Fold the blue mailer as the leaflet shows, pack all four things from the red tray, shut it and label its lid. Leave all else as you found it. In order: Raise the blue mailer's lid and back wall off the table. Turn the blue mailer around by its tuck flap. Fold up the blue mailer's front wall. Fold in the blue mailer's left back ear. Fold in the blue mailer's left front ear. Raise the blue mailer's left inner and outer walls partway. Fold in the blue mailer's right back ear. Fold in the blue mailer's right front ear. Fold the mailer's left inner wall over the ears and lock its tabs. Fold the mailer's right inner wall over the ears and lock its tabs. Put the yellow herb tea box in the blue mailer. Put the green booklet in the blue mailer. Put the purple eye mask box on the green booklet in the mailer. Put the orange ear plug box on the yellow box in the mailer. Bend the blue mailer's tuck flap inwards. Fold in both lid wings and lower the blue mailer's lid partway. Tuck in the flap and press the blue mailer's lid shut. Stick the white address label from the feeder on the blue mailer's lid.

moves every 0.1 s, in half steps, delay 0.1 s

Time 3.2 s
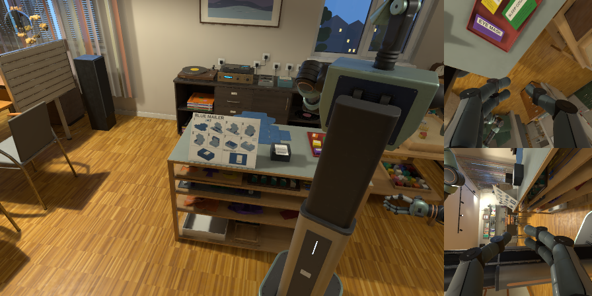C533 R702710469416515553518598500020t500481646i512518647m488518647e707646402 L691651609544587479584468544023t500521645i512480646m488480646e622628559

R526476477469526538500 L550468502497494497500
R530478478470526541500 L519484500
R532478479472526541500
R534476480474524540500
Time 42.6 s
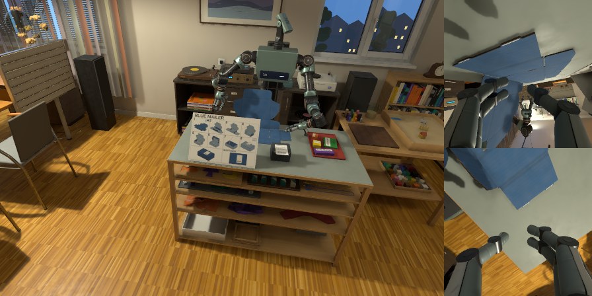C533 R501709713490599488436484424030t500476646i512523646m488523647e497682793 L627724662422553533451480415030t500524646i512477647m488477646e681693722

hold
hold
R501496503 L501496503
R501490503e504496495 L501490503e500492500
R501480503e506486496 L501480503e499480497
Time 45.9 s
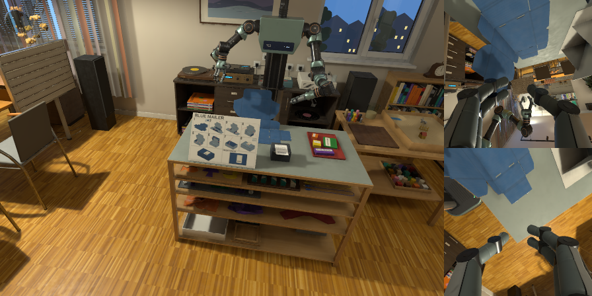C533 R501653713490599488437484424030t500476646i512523646m488523647e497626793 L627668662422553533451480415030t500524646i512477647m488477646e681637723

hold
hold
L501496503
B497500505
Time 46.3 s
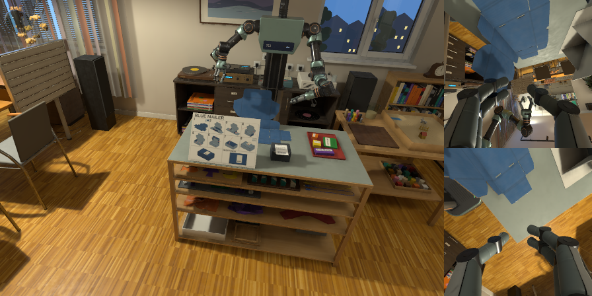C533 R501653713490599488436484424030t500476646i512523646m488523647e496626793 L627667662422553533451480415030t500524646i512477647m488477646e681637723

B488500515
B478500529
B467500543
B459500555
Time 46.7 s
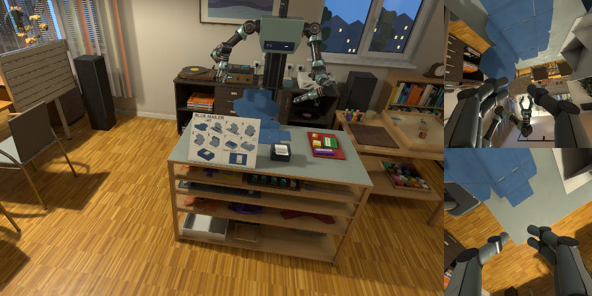C533 R507654711491599488441485421030t500476646i512523646m488523647e497625792 L636668668420553528456481412030t500524646i512477647m488477646e686637730

B452500564
B448500569
B446499572
B446499574
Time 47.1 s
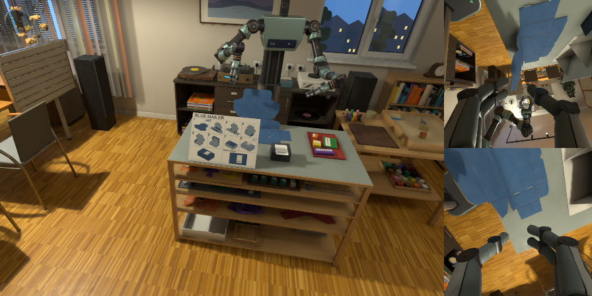C533 R531653714493599485458484411030t500476646i512523646m488523647e504625790 L666667697416553512474480405030t500524646i512477647m488477646e701637764

B447499574
B450499568
B456499560
B464500549
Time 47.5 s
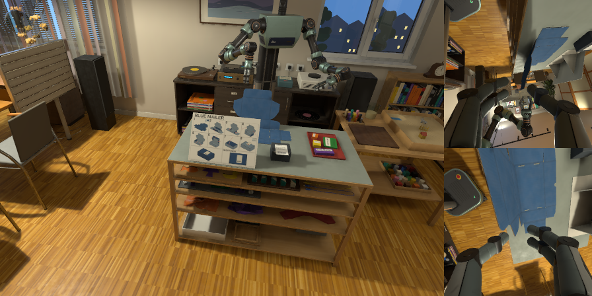C533 R556653720497599484480484403030t500476646i512523646m488523647e514626788 L691667735415552492497480402030t500524646i512477647m488477646e710637813

B473500536
B482500524
B493500511
hold
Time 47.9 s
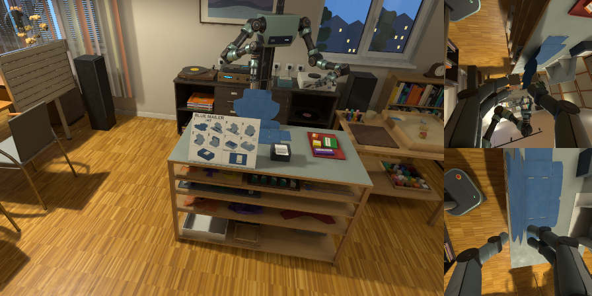C533 R564653724498599484487484402030t500476646i512523646m488523647e517626788 L697667749416553485505480402030t500524646i512477647m488477646e710637828

hold
hold
hold
hold
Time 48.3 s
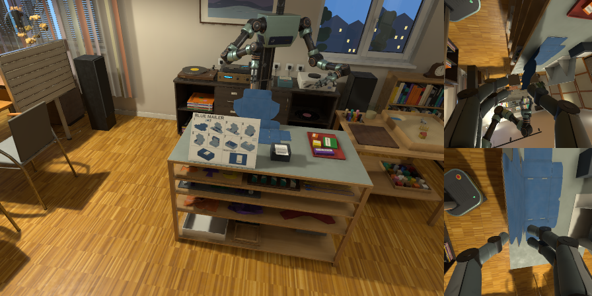C533 R564653722498599485487484402030t500476646i512523646m488523647e517626787 L697668747416553485505480402030t500524646i512477647m488477646e710637827

hold
hold
hold
hold
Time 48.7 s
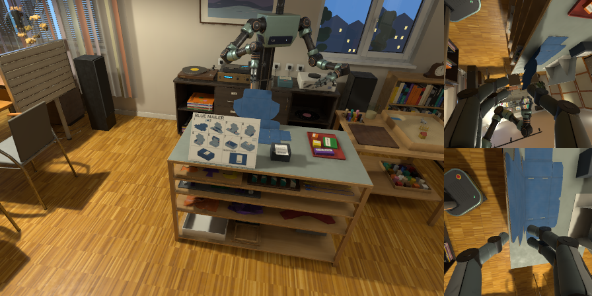C533 R564653723498599484487484402030t500476646i512523646m488523647e517626788 L697667748416553485505480402030t500524646i512477647m488477646e710637828

R492538510
R486568518502502501500
R486552517
hold
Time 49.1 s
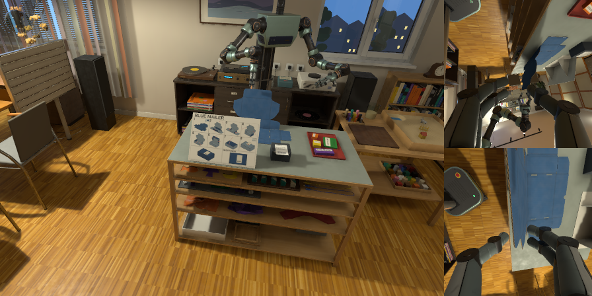C533 R562662725498599485486485402030t500476646i512523646m488523647e515627792 L697667748416553485505480402030t500524646i512477647m488477646e710637828

hold
hold
R501498503
hold
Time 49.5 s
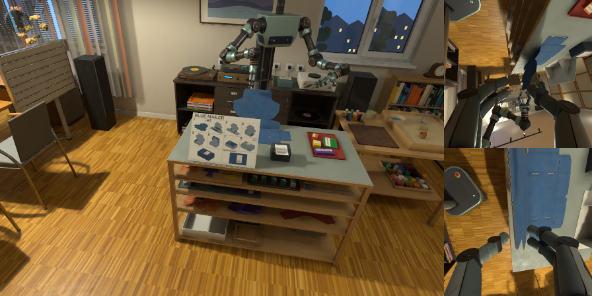C533 R562663725498599485486485402030t500476646i512523646m488523647e515627793 L697667748416553485505480402030t500524646i512477647m488477646e710637828

R499510504
R497534501503500499500
R497548497
R499544496
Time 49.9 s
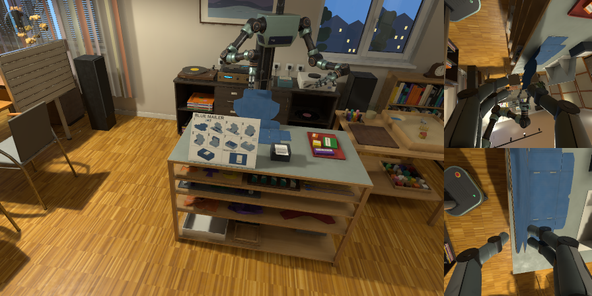C533 R561668725498599487486486402030t500476646i512523646m488523647e516629794 L697667748416553485505480402030t500524646i512477647m488477646e710637828

R499532497
R498520499
R499508502
hold
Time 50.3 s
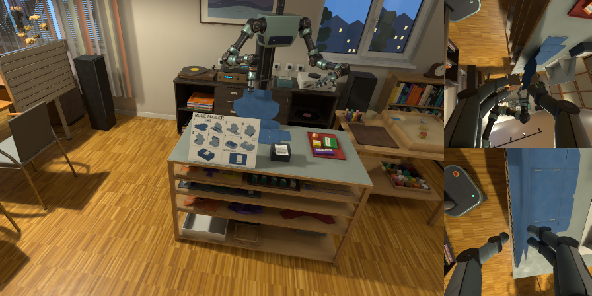C533 R561675724498599487486487402030t500476646i512523646m488523647e520633797 L697667748416553485505480402030t500524646i512477647m488477646e710637828

hold
hold
Rt500505500i500495500m500495500
hold
Rt500505500m500495500
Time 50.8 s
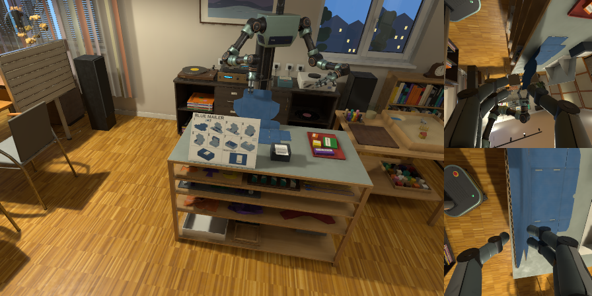C533 R561675724498599487486486402023t500479646i512520646m488520647e520633797 L697667748416553485505480402030t500524646i512477647m488477646e710637828

Rt500505500i500495500m500494500
Rt500505500i500495500m500495500
Rt500505500m500495500
Rt500505500i500495500m500494500
